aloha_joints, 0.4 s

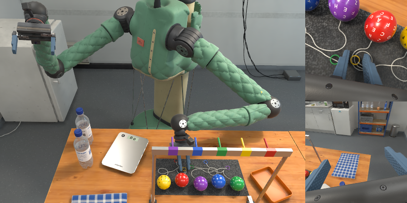R joints 67 13 -27 107 -123 77 -2, 813 58 556, 56 77 -29, 83 -53 19, 110. L joints -23 65 8 135 -159 92 84, 531 570 18, 42 50 -76, 76 -64 0, 27. Torso joints 566. Camera 1118 856 962, -59 -48 -65, -64 76 1
[-0.395, 1.129, 0.140, 2.352, -2.779, 1.597, 1.466, 0.25, 1.172, 0.233, -0.477, 1.873, -2.144, 1.345, -0.035, 1.00, 0.566]

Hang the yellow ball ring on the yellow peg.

[-0.391, 1.126, 0.134, 2.349, -2.784, 1.595, 1.465, 0.21, 1.172, 0.233, -0.477, 1.872, -2.144, 1.345, -0.035, 1.00, 0.566]
